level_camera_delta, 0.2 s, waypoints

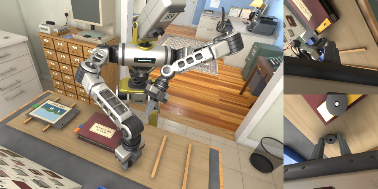R 3 602 349, 0 100 0, 68 0 73, 35. L 71 495 535, -38 77 -52, 85 51 13, 0. Base. Camera 626, 5 59 80, 100 -9 0

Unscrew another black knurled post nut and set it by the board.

R500487500500525500500 L480509506481533482500 B500500500
